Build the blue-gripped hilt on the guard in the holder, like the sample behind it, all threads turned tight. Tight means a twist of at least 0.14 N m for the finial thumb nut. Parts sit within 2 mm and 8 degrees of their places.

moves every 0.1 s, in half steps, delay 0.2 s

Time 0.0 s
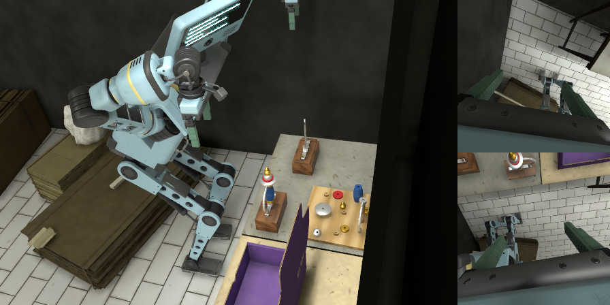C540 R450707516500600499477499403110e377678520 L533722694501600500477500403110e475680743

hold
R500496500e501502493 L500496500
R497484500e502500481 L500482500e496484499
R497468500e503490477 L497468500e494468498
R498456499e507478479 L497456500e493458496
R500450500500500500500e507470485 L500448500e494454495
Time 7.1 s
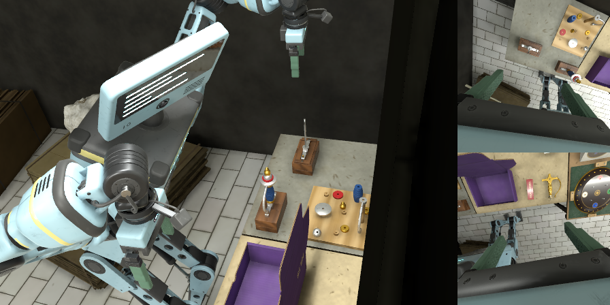C540 R439678389500600499477499403110e369656384 L523692566501600500476500403110e462650613

L500498510498502499500
L499498517498504496500
L499496523498506496500e484502513
L498496527498506496500e480500515
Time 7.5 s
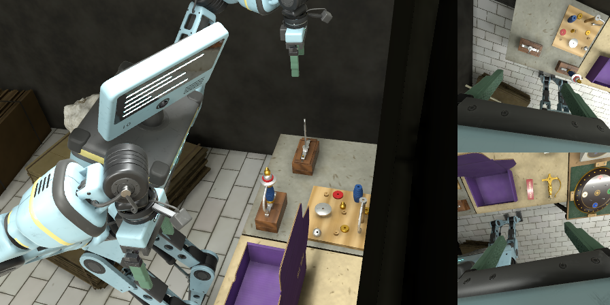C540 R439678389500600499477499403110e369656384 L523692567502600499475500403110e461651615

L496496533498506496500e477504522
L495498537497508495500e474510528
L496500543495512493500e472514531
L495500547495514493500e469516534
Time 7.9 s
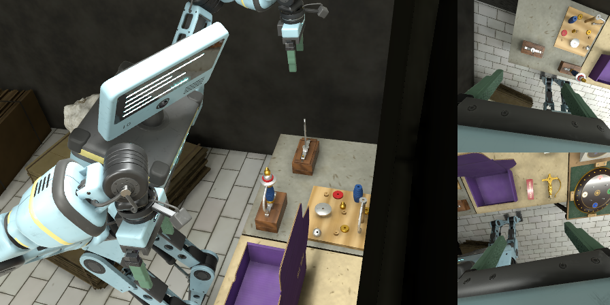C540 R439678389500600499477499403110e369656384 L522691574505600498471499404110e457652619

L493502549494514492500e468520536
L490506549494516492500e467526537
L490512549494520492500e468530539
L490514546495522491500e467534540
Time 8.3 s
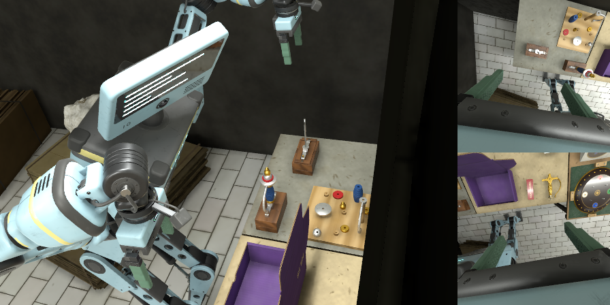C540 R439678389500600499477499403110e369656384 L521692584511599492461497408110e449657627

L490518544493524489500e468540539
L491524539492526488500e471546538
L490528534492530488500e474550538
L493532528492534488500e479554535
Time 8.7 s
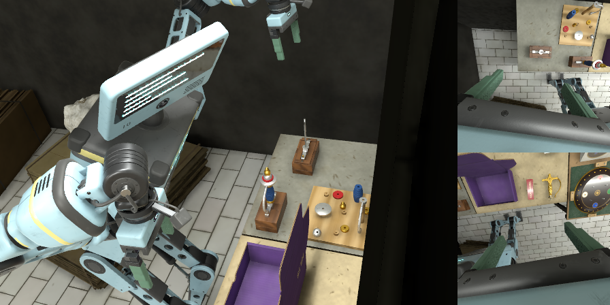C540 R439678389500600499477499403110e369656384 L519695594516598485445496416110e443666636

L496536517493536486500e485558531
L499538507493538484500e491562529
L500538497493542484500e497564526
L501540486494546482500e506566521
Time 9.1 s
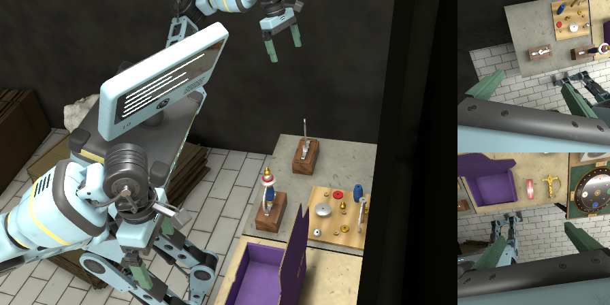C540 R439678389500600499477499403110e369656384 L517703600521594475425499433110e439678643

L505540475495548481500e513566516
L505538468495548481500e521564509
L506538458497552482500e530562504
L507534451501554480500e536560501
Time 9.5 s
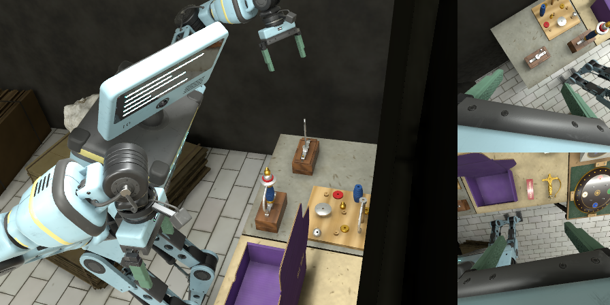C540 R439678389500600499477499403110e369656384 L518712595523589461406510467110e441693647

L505530444502556478500e545552496
L504528439504556480500e549548488
Re500500500 L504524433505558481500e555540483
L502518432507560479500e556534479
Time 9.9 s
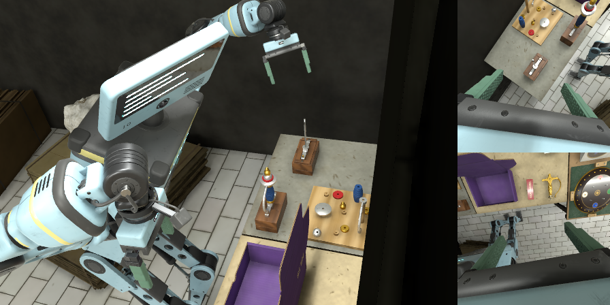C540 R439678389500600499477499403110e369656384 L519718585519587454403523503110e451705646

L501512426509564476500e564524473
L497510425512562476500e561514470
L496504429512558476500e557502469
L495502434515556476500e558498465
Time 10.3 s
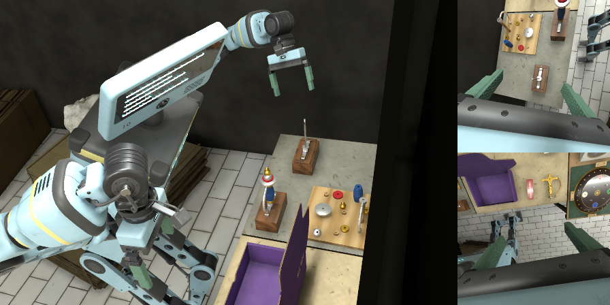C540 R439678389500600499477499403110e369655384 L520722570512588453419536546110e464710640

L493500437516554477500e557494462
L492496441516554477500e552484462
L491494445519552477500e546476463
L491492451519550477500e541470463
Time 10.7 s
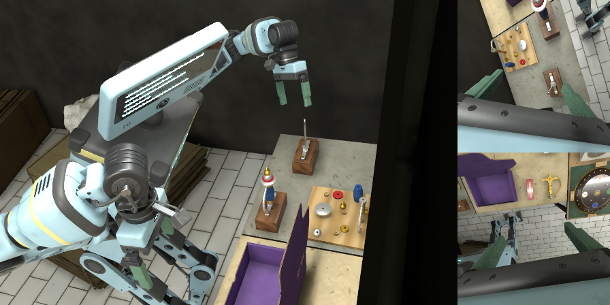C540 R439678389500600499477499403110e369656384 L518723554509592461458539582110e476708632

L490492455518546478500e536466462
L491494461519542480500e532468464
L491492467519540480500e528466466
L492492472520536482500e524466471
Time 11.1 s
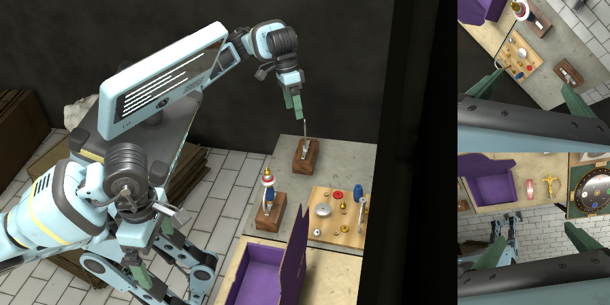C540 R439678389500600499477499403110e369655384 L517721545511595470492531595110e484701624

L493494476518532484500e519472471
L494490479517528486500e515470476
L496494483515524489500e511470478
L497494487513522490500e507472482
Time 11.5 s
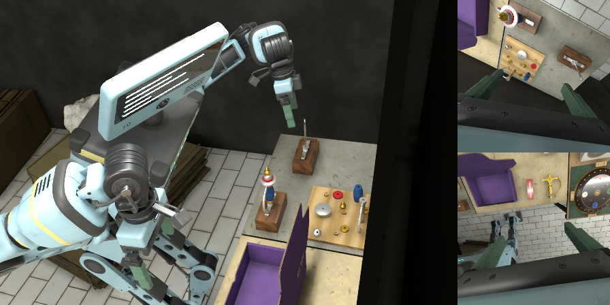C540 R439678389500600499477499403110e369656384 L515719539517597480521516597110e489694618

L498494490512518492500e507478482
L496496492511514493500e506484487
L498496493508510494500e505486488
L500496497504506495500
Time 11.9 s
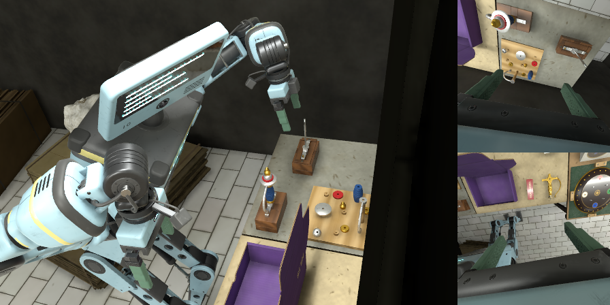C540 R439678389500600499477499403110e369656384 L514718536522597488536504593110e490689614

hold
L500502500
L500500500500500500500
hold
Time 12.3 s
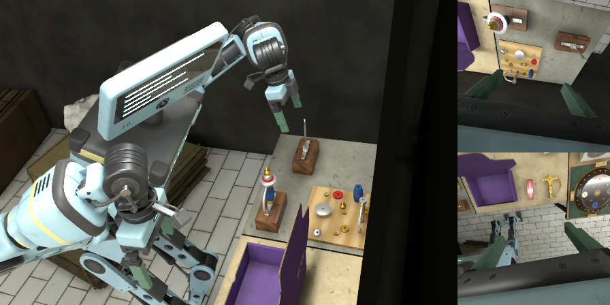C540 R439678389500600499477499403110e369656384 L514718535524597489540500592110e491688614

hold
L509516486500500497460
L519534474498500496460
L529554459498500496460
L536566450498500493460
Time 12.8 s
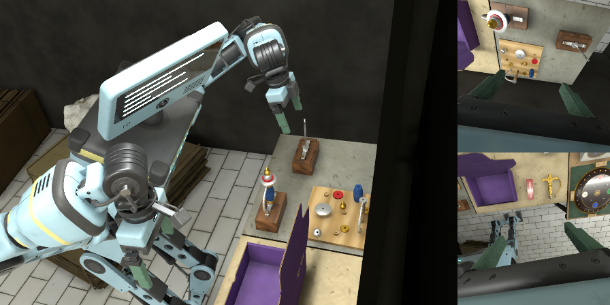C540 R439678389500600499477499403110e369656384 L516721533525596489540500592089e492690612

L537576445496500492464e526526465
L537576445495500491500e523528462
L539576444495500491500e525532461
L539574444495500491500
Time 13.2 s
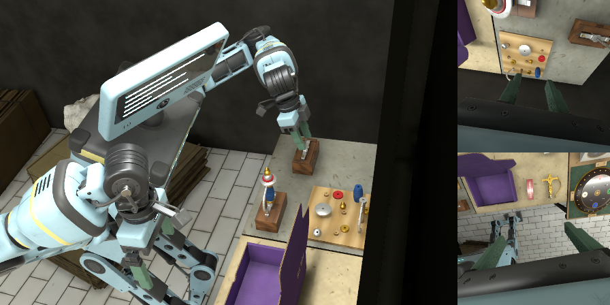C540 R439678389500600499477499403110e369656384 L524737521530594487539500592038e498696604

L540574445495500491500
L539578447496500492500
L539576447496500492500
L539576444495500491500
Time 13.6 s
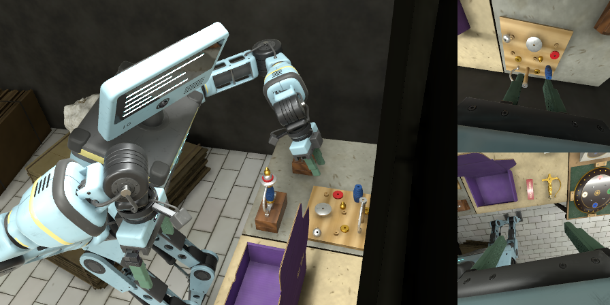C540 R439678389500600499477499403110e369656384 L533753510536592485540500592038e503704594

L539576444495500491500
L539576447495500491500
L538576448495500491500e506538448
L535574451496500492500
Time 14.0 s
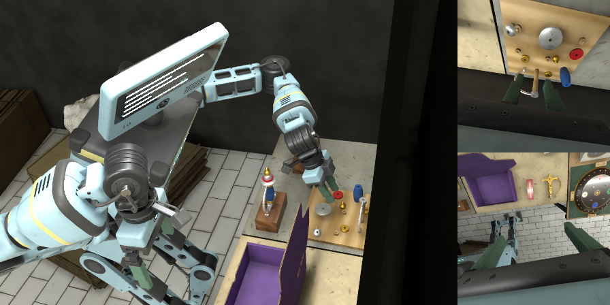C540 R439678389500600499477499403110e369656384 L542770498542589482539500592038e506714583

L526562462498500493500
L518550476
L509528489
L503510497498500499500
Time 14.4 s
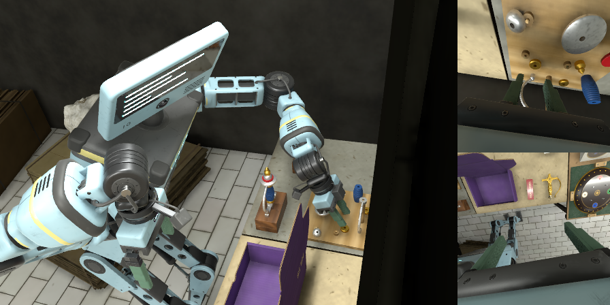C540 R439678389500600499477499403110e369656384 L547784489545587481540499592038e507721573

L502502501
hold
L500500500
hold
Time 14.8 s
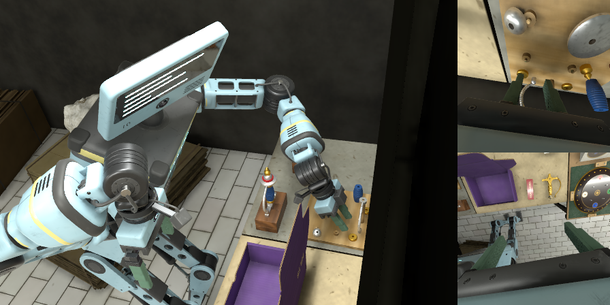C540 R439678389500600499477499403110e369656384 L548786489546587481540500592038e506722573

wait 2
L500496500
L499492502
L499484502495492503500
L496478502486478507500
L494472501477458512500
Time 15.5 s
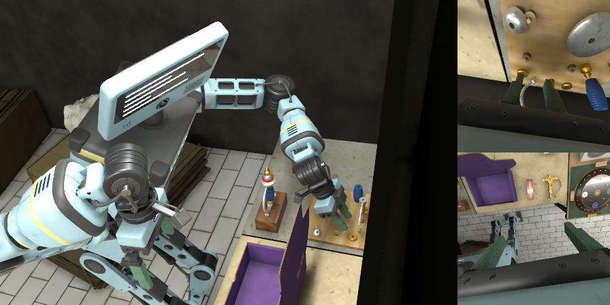C540 R439678389500600499477499403110e369656384 L548784489546587481539500592038e506722574

L492468501466440519500
L492464501458426525500
L490464502456418528500e497510513
L493462502456414531500
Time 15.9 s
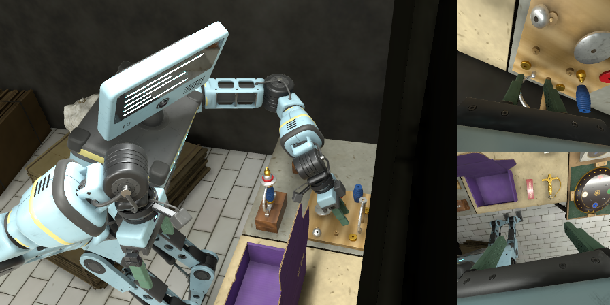C540 R439678389500600499477499403110e369656384 L546778490543587478503523597038e506724577

L493464502458414532500
L493464502458412532500
L495464506460410532500
L498464509462412533500
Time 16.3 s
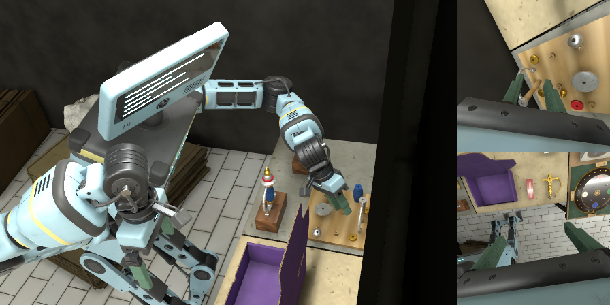C540 R439678389500600499477499403110e369656384 L544770490538589475440545566038e505727578

L500464510461412535500e496508507
L504466514464412535500e497506510
L509472518465412536500e496510507
L515478523465410536500e495516509
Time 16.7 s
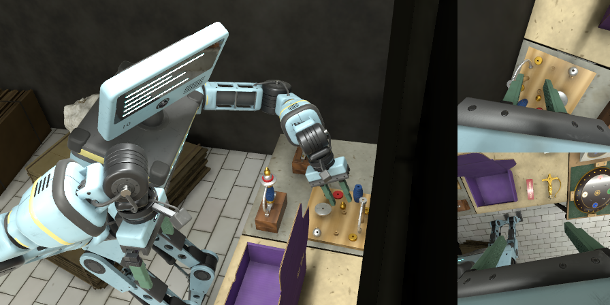C540 R439678389500600499477499403110e369656384 L544761493532590471405531490038e504729580

L519482524467410537500e494516511
L522492526468412539500e492518509
L525498526470412540500e492518509
L525506526471410541500
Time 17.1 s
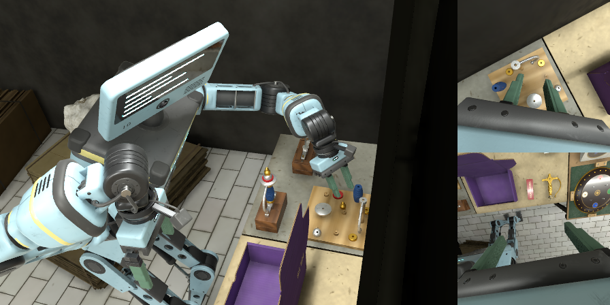C540 R439678389500600499477499403110e369656384 L547757497528591468424500435038e503732582

L524508525471410541500
L523512522474410541500
L525518520474410544500
L524522515476412542500
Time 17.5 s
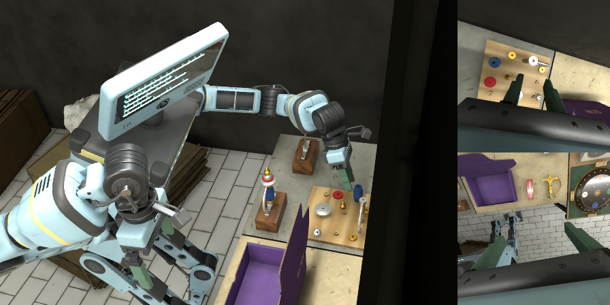C540 R439678389500600499477499403110e369656384 L553758503523591465486467407038e501737582

L524526512477410543500e494518492
L522528508479410545500
L519530505480410546500
L516534503482412547500
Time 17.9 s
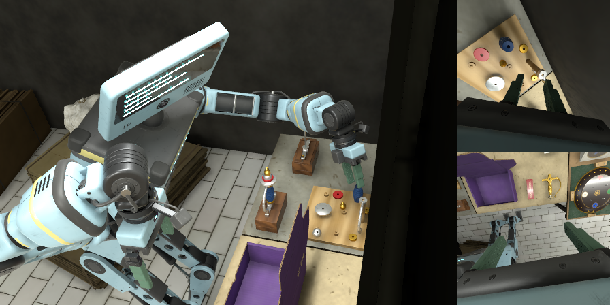C540 R439678389500600499477499403110e369656384 L558763506518591461558459429038e500742580

L516534500483414546500
L514534499486420543500
L514536496489428538500
L512536495493450528500
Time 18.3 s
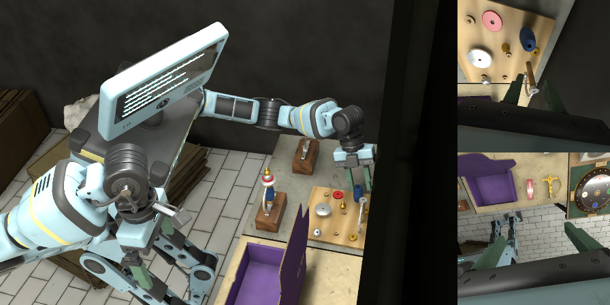C540 R439678389500600499477499403110e369656384 L561771507512590458597481487038e498747575

L512536495494470516500
L511534496496484507500
L511534496
L511530496e502498494
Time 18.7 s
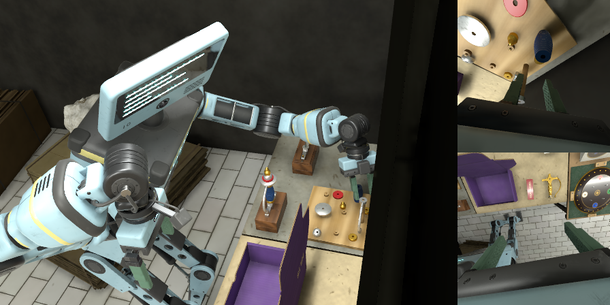C540 R439678389500600499477499403110e369656384 L564779506510590456598500521038e497749571

L508524496
L507514498
L504510498
L501506498
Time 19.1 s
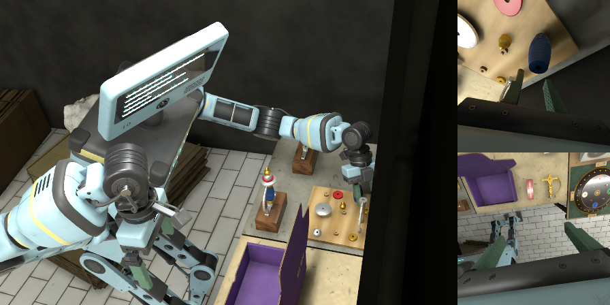C540 R439678389500600499477499403110e369656384 L566785505510589456598500522038e497749570

L500504500
L500502500
hold
hold
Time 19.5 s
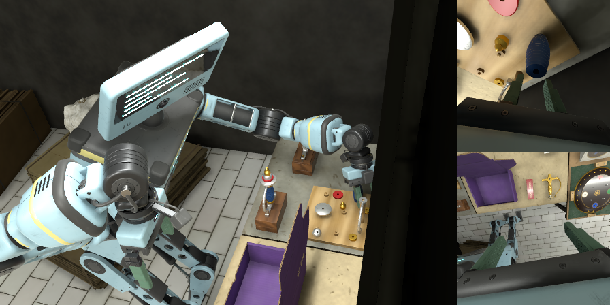C540 R439678389500600499477499403110e369656384 L566786505510589456598500522038e497749570

L497512500
L497526500
L497530500
L500526500
L500516500
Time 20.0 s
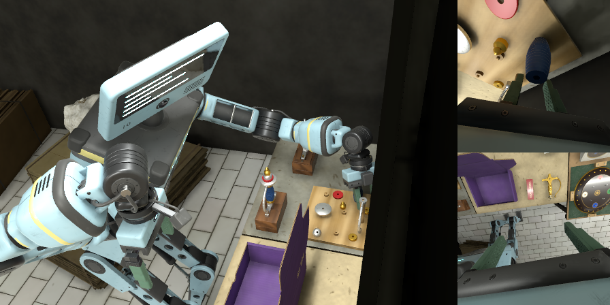C540 R439678389500600499477499403110e369656384 L566789505510589456598500522038e496751570

hold
hold
L500500500500500500478
hold
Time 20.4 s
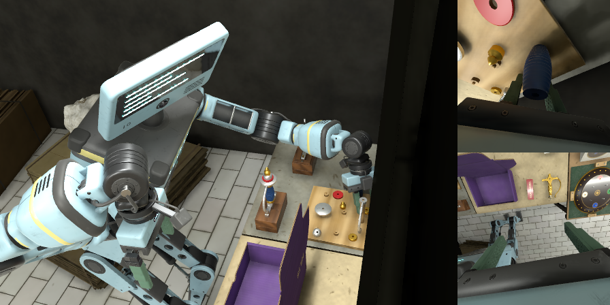C540 R439678389500600499477499403110e369656384 L566792505510589456598500522038e495752569

hold
hold
hold
hold
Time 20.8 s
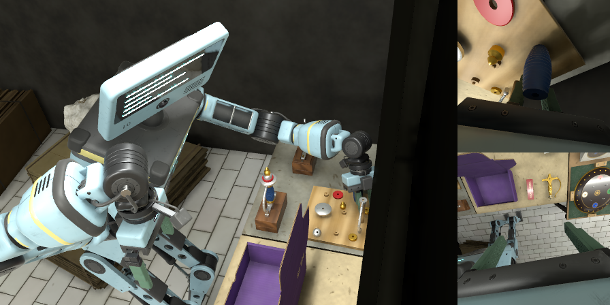C540 R439678389500600499477499403110e369656384 L566792505510589456598500522026e495752569

L500474500
L499446502500502500500
L495426512500506500500
L487424525502514501500
L476434545500524500500
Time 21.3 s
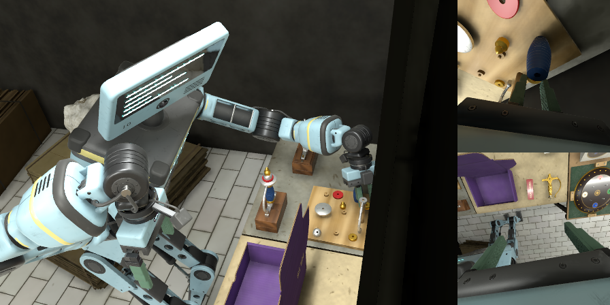C540 R439678389500600499477499403110e369656384 L565782506509589456598500520026e497749571

L469448560500532500500
L465458567499536502500
L464458569500538503500e499480554
L464458569502538501500
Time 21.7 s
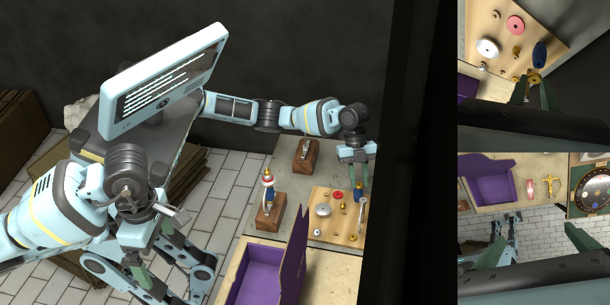C540 R439678389500600499477499403110e369656384 L559770517500589455600499499026e497746580

L464458569500538500500e498472556
L463458570499538502500e498458566
L464458572499538502500e498444571
L465458570502538501500e496438567
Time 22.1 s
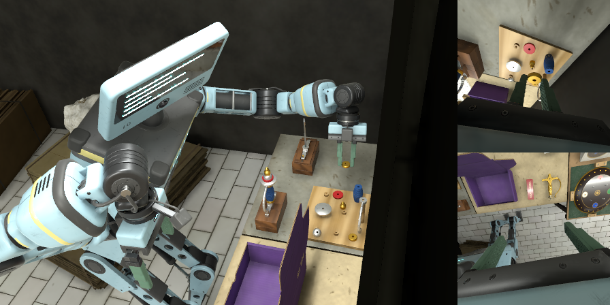C540 R439678389500600499477499403110e369656384 L551761532487590457596499471026e497740593

L465458570502538501500e493438562
L464456569499536502500e488438558
L464458572499536502500e484438554
L466458573500536500500e483440548
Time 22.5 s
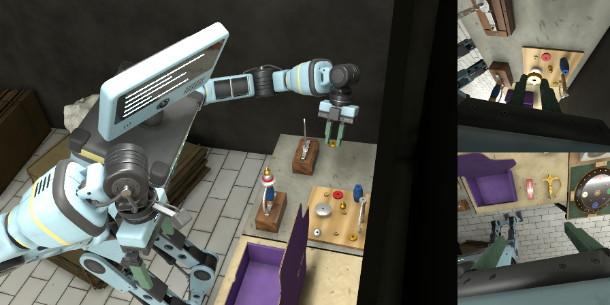C540 R439678389500600499477499403110e369656384 L543752547476590463584500445026e495727607

L465460570502536501500e481448542
L463468573502534501500e476456542
L464480574500526500500e466466547
L468496567499514502500e465474546
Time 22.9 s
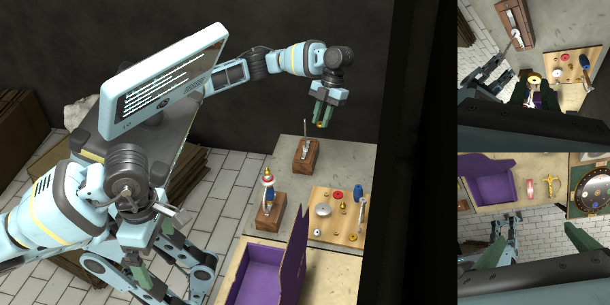C540 R439678389500600499477499403110e369656384 L535743563467590471566500425026e490715618

L475508552e471488535
L487508531e479498522
L495504512
L500502503
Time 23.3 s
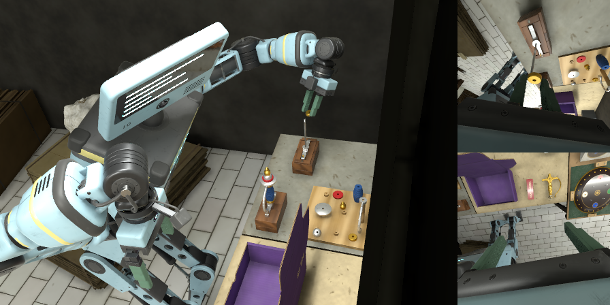C540 R439678389500600499477499403110e369656384 L530743574465589472561500421026e483712626

L499502502
hold
L500500500
hold
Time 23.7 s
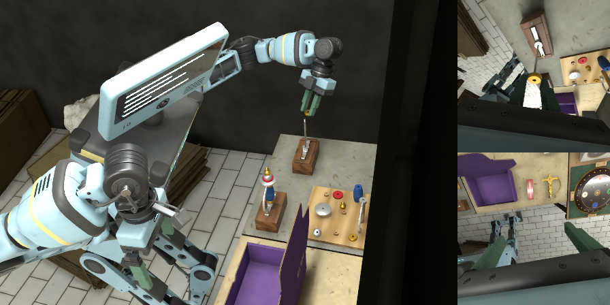C540 R439678389500600499477499403110e369656384 L529744575465589472561500421026e483712626

hold
L490500490
L480502481500502500500
L481506485
L489510491500500500500
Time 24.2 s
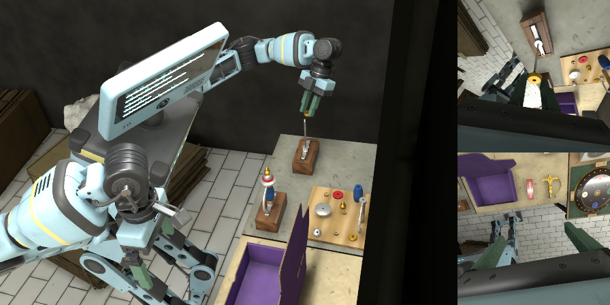C540 R439678389500600499477499403110e369656384 L527744572465589473561500421026e483712626

L495514496
L500520500
L500526500
L500528500
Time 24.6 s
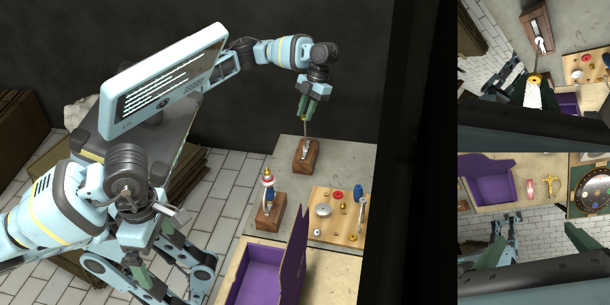C540 R439678389500600499477499403110e369656384 L526747571465589473561500421026e482713627

L500518500
L500508500
hold
hold
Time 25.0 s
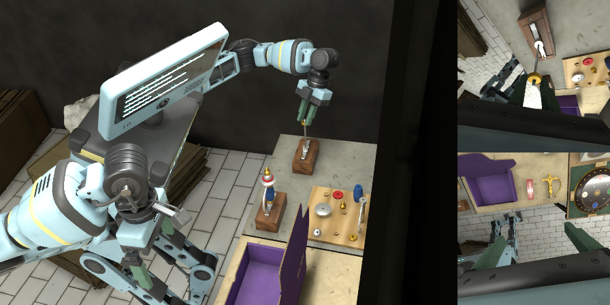C540 R439678389500600499477499403110e369656384 L526751571465589473561500421026e481714627

L500524500
L500548500
L500564500
L500570500
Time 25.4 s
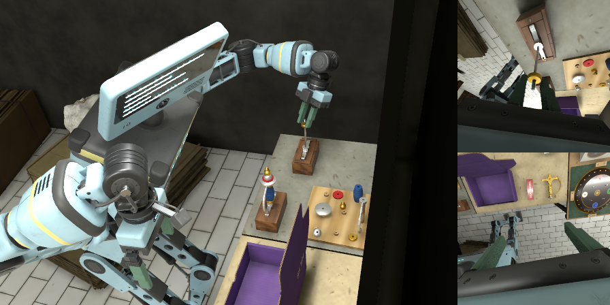C540 R439678389500600499477499403110e369656384 L526758571465589473561500421026e481716627

L500572500
L500568500
L500558500e498512499
L500544500e497506500
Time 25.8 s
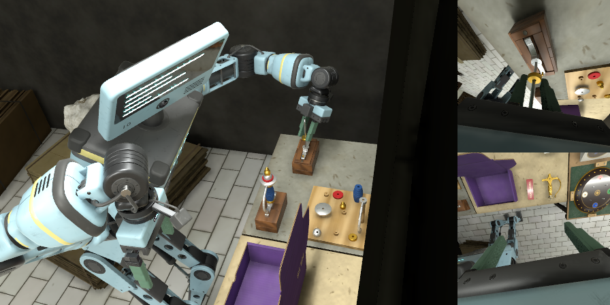C540 R439678389500600499477499403110e369656384 L526772571464589473561500421026e480721627

L500524500
hold
hold
hold
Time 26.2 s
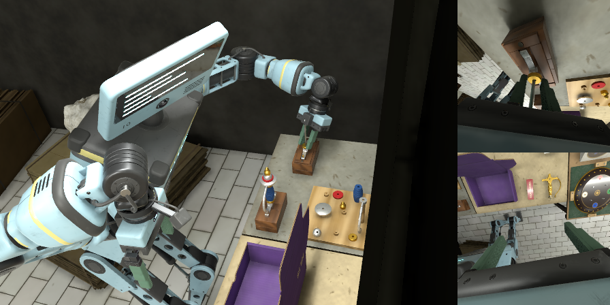C540 R439678389500600499477499403110e369656384 L526777571465590473561500421026e481722627

L500506500500500500510
L500506500500500500509
hold
hold
L499484502
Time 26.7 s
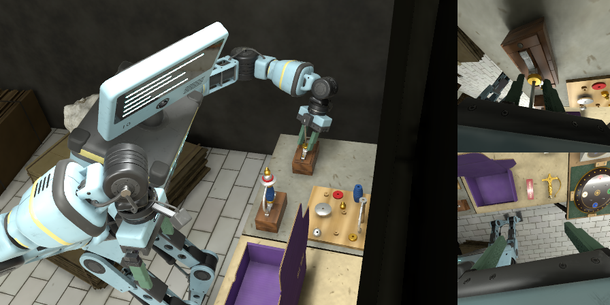C540 R439678389500600499477499403110e369656384 L526778571465589473561500421035e481722627

L499458502
L500430500
L501408498
L503396497
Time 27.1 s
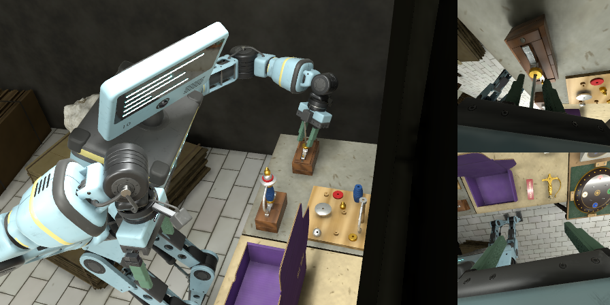C540 R439678389500600499477499403110e369656384 L526770571465590473561500421035e480720627

L505394494
L511410483501504498507
L520434470504512495500e536472465
L526462459506520492500
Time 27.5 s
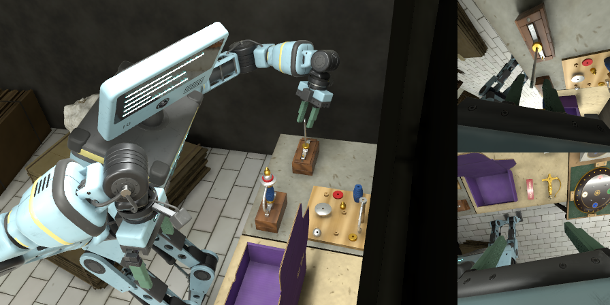C540 R439678389500600499477499403110e369656384 L527748570465590473560500420037e483714626

L528490456506528489500e542480452
L531514453507532488500e538486451
L535528448506534487500e536498447
L539538444504534485500e538504441
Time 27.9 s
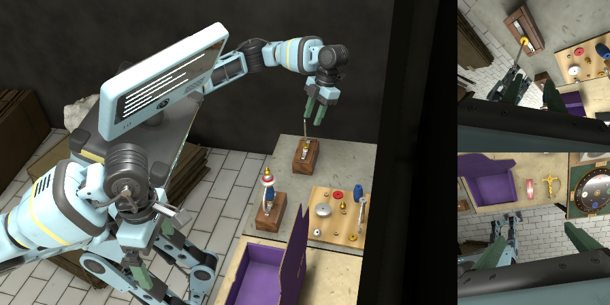C540 R439678389500600499477499403110e369656384 L534745559468594486541500409042e492710615

L540542442504534485500
L541542438504534483500
L541542438503532484500
L541544438501532483500
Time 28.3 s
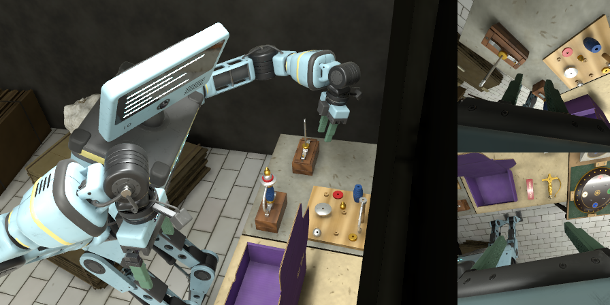C540 R439678389500600499477499403110e369656384 L543754546477597496516500401042e500711602

L541542438501534483500
L541542438500534484500
L542544436497534485500
L540544439496532483500
